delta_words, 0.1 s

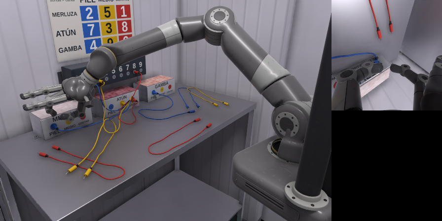R -398 371 852, -69 72 -12, -54 -62 -57, 16, tips 0 -21 158, 30 125 157, 0 18 160, -30 125 157. Base. Camera 475, -1 39 92, 100 2 0

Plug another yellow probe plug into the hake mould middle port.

R right 2 near 4 ccw 2 open 1t500500501i500500500m500500500r500500500 B500500500
